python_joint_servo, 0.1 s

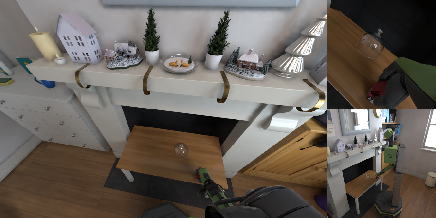R joints -18 17 61 1 24, 311 -328 37, 16 -2 -99, 97 -21 16, 22, tips 15 26 125, 24 63 126, 6 62 126, -10 40 67. Torso joints 677. Base. Head -14 45. Camera 129 -20 965, 69 -17 -70, -25 -97 0
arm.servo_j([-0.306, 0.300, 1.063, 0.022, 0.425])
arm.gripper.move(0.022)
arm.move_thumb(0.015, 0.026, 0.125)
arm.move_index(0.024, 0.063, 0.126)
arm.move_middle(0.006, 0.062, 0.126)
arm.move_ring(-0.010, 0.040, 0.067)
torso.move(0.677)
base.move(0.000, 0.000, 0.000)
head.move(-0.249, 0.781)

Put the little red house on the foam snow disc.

arm.servo_j([-0.306, 0.300, 1.062, 0.023, 0.425])
arm.gripper.move(0.005)
arm.move_thumb(0.016, 0.038, 0.121)
arm.move_index(0.023, 0.059, 0.124)
arm.move_middle(0.006, 0.058, 0.123)
arm.move_ring(-0.010, 0.040, 0.064)
head.move(-0.248, 0.779)
